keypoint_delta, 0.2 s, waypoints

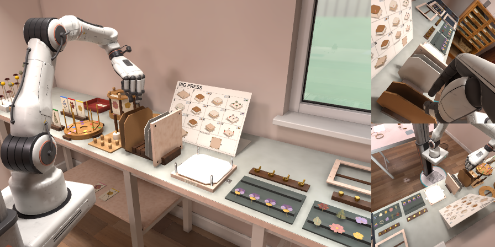R -244 413 1260, -7 100 -3, 81 4 -59, 2, tips 22 49 176, 22 84 178, 9 62 105, -14 57 94, -30 55 84. Base. Camera 664, -1 39 92, 100 2 0

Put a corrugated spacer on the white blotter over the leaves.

R483502510514501503514499504t500500500i500500500m500500500r500500500l500500500 B500500500
